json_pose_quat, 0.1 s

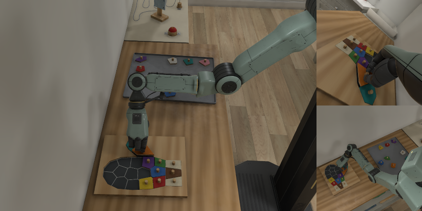R 680 191 50, 0 3 -100, -5 100 3, 0, tips 19 42 148, 21 70 150, 8 53 85, -13 49 76. Base. Camera 586 976 1046, 3 -72 -70, -100 -5 1
{"arm": {"position": [0.680, 0.191, 0.050], "rotation": [0.000, -0.026, 1.000, 0.016], "gripper": 0.000, "thumb": [0.019, 0.042, 0.148], "index": [0.021, 0.070, 0.150], "middle": [0.008, 0.053, 0.085], "ring": [-0.013, 0.049, 0.076]}, "base": [0.000, 0.000, 0.000]}

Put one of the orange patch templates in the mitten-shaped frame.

{"arm": {"position": [0.680, 0.190, 0.050], "rotation": [0.002, -0.026, 0.999, 0.022], "thumb": [0.019, 0.044, 0.148], "index": [0.021, 0.067, 0.150]}}
